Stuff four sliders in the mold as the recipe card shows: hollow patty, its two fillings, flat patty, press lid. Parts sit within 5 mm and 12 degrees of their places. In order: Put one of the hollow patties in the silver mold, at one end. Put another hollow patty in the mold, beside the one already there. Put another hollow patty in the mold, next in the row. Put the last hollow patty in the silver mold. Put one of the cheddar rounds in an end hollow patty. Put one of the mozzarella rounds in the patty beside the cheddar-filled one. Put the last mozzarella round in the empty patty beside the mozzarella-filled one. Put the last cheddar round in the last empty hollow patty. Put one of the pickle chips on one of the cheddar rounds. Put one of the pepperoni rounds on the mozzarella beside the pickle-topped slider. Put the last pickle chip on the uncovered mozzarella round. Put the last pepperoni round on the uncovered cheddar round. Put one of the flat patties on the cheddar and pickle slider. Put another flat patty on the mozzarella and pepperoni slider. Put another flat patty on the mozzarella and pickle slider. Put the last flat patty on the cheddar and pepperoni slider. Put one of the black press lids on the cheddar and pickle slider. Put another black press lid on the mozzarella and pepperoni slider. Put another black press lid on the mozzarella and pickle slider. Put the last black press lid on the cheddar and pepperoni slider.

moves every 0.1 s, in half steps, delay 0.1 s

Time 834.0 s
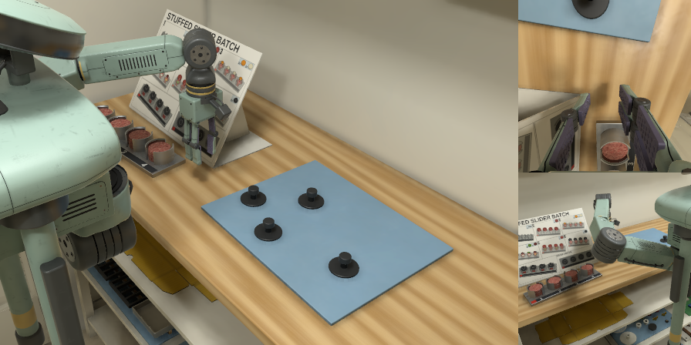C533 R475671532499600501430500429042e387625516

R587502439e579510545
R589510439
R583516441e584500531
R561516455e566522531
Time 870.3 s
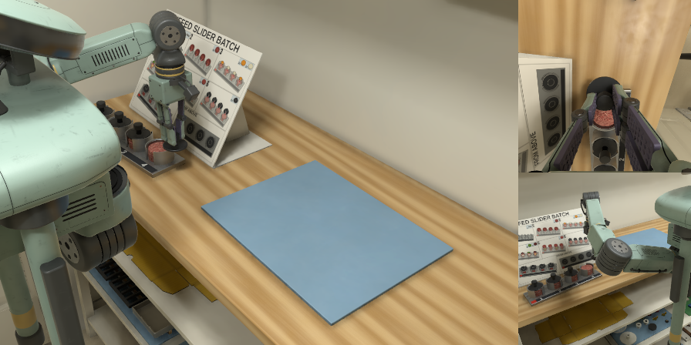C533 R453665545500600499430500429022e375631509

R463514535e488506490
R486510516
hold
hold
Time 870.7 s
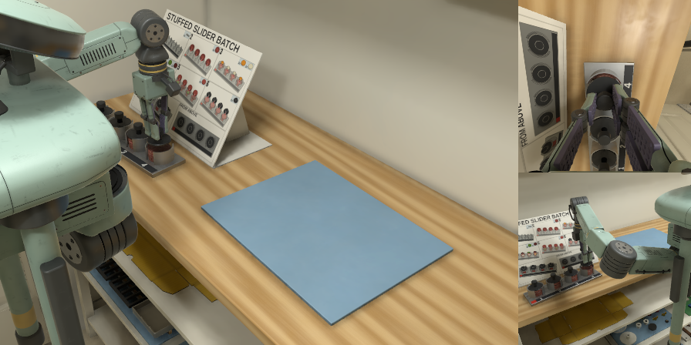C533 R444668554500600500430500429022e372631506

hold
R500506500
R500514500
R500518500
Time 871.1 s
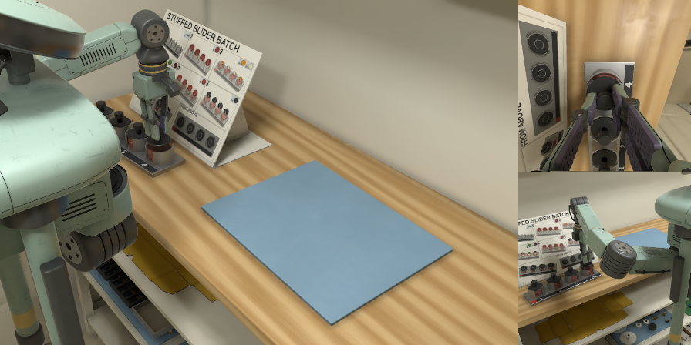C533 R444668554500600500430500429022e372631506

R500518500
R500514500
R500510500
R500506500
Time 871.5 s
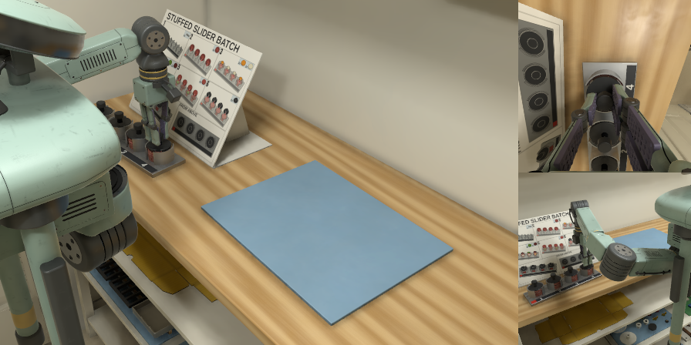C533 R444672554500600500430500429022e371633506

R500504500500500500520
hold
hold
hold
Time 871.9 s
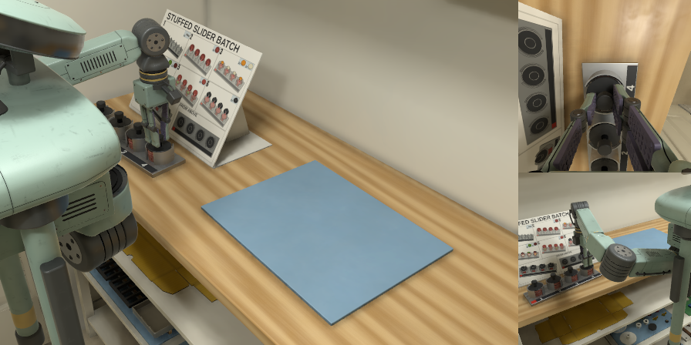C533 R444673554500600500430500429027e371633506

hold
hold
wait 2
R500486500
R500470500500500500538
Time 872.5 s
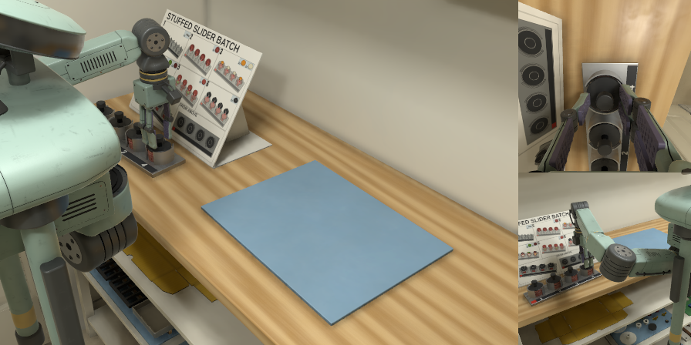C533 R444673554500600500430500429042e371633506

R500442496
R500424490
R498420472
R495430450
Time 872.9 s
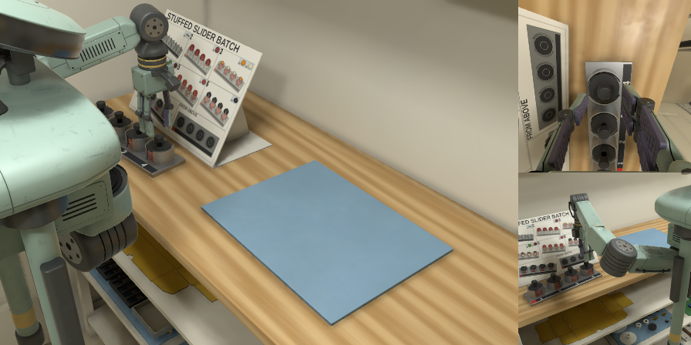C533 R444662553500600500430500429052e372628505

R493442434e488484476
R493450430
R495466444e490498486
R497478464e494504496
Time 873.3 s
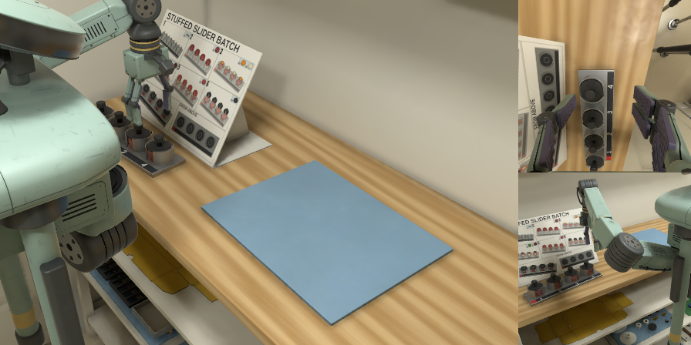C533 R443650541500600501430501429080e370624500

R498492484
hold
hold
hold
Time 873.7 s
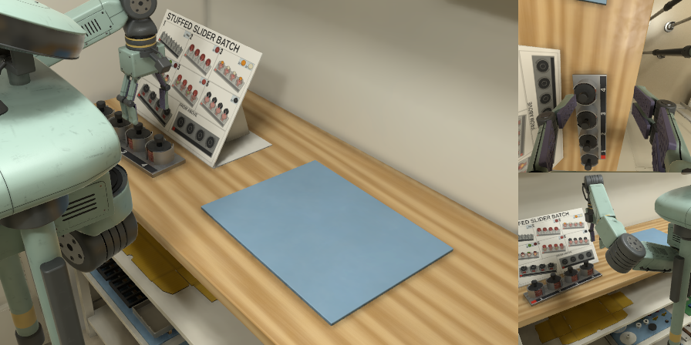C533 R442647536500600500430500429080e370624500

hold
hold
hold
hold
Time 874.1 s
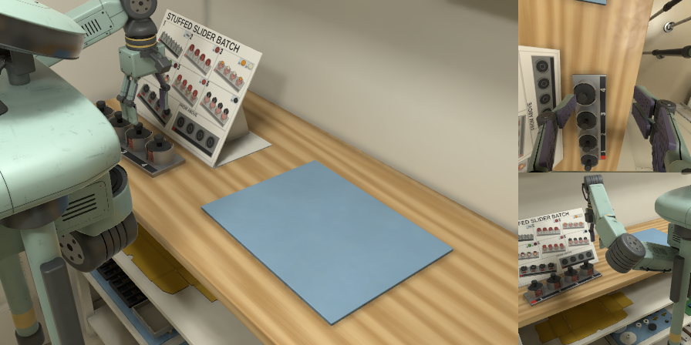C533 R442647536500600500430500429080e370624500

hold
hold
hold
hold
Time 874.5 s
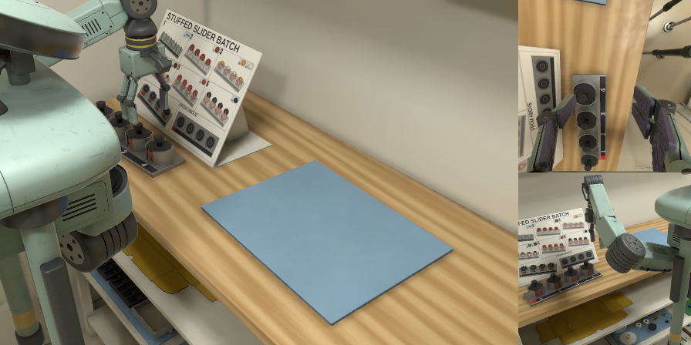C533 R442647536500600500430500429080e370624500

done
